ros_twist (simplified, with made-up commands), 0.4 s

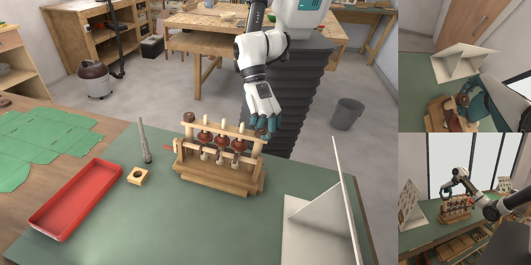R 576 -255 229, 0 1 -100, 94 35 0, 27, tips 15 26 124, 24 68 125, 6 69 125, -10 40 60, -21 39 54. Base. Camera 1037 -431 607, -76 0 -65, -1 100 1

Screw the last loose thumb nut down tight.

twist: {linear: {x: 0.002, y: 0.001, z: -0.001}, angular: {x: 0.00, y: 0.01, z: -2.06}}
gripper: {position: 0.012}
thumb: {thumb_x: 0.001, thumb_y: 0.010, thumb_z: -0.003}
index: {index_x: 0.000, index_y: -0.004, index_z: 0.000}
middle: {middle_x: 0.001, middle_y: -0.004, middle_z: -0.002}
ring: {ring_x: 0.000, ring_y: 0.002, ring_z: -0.004}
little: {little_x: -0.001, little_y: 0.002, little_z: -0.003}
cmd_vel: {linear: {x: 0.000, y: 0.000}, angular: {z: 0.000}}
